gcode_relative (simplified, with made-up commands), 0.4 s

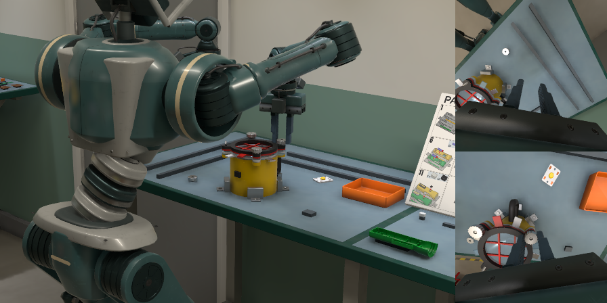R 472 -103 140, 0 0 -100, 32 -95 0, 25. L 475 156 195, 0 1 -100, 82 58 0, 31. Base. Camera -1089 -1207 659, 74 61 -28, 64 -77 1

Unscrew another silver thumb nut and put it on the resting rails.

T1 G91 G1 X0.2 Y-0.5 Z0.1 A-0.1 B-0.1 C51.7 S22.4
